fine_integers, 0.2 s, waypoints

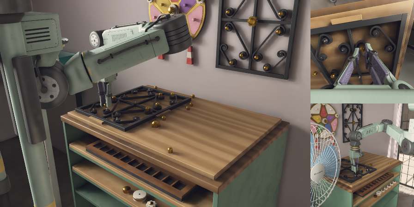R 562 185 63, 0 0 -100, 15 99 0, 13. Base. Camera -136 -697 477, 70 62 -36, 66 -75 -2
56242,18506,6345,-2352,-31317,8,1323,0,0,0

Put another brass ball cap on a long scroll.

56290,18436,6267,-2360,-31323,6,771,-2,3,0
